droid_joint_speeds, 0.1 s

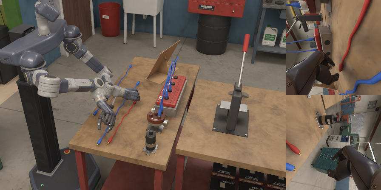R joints 39 103 -111 106 48 -94 63, 501 -300 141, -7 -70 -71, 99 -11 0, 19, tips 15 23 124, 15 70 125, 6 44 75, -10 40 66, -22 40 59. L joints 16 41 -74 88 -23 -108 24, 513 170 36, 2 80 -60, -100 3 0, 15, tips 15 -26 124, 15 -68 126, 7 -44 74, -10 -41 66, -21 -39 60. Torso joints 584. Base. Camera 1040 -1425 1137, -24 81 -54, 96 29 1

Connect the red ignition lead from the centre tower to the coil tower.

[0.00, 0.00, 0.00, 0.00, 0.00, 0.00, 0.00, 0.78, 0.000, 0.000, 0.000, 0.000, 0.000, 0.000, 0.000, 0.000, 0.000, 0.000, 0.000, 0.000, 0.000, 0.000, 0.000, -0.02, -0.09, -0.04, -0.14, -0.05, 0.12, 0.13, 0.90, 0.001, -0.014, 0.000, 0.000, 0.025, 0.000, 0.000, 0.000, 0.000, 0.000, 0.000, 0.000, 0.000, 0.000, 0.000, 0.000, 0.000, 0.000, 0.00]
